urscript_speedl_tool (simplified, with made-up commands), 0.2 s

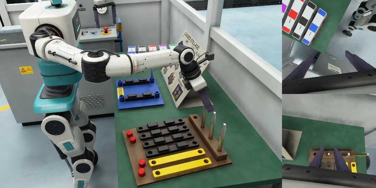R 250 564 767, 45 89 5, 12 0 -99, 38. L -257 466 1617, 0 100 0, -74 0 -68, 128. Base. Camera 1539, -2 55 84, 100 4 0

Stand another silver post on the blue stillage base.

right: speedl(in_tool([-0.054, 0.001, 0.103, 0.00, 0.00, 0.00]), a=5)
right: rq_move(179)
left: speedl(in_tool([0.000, 0.000, 0.000, 0.00, 0.00, 0.00]), a=5)
left: rq_move(0)
set_base([0.000, 0.000, 0.00])
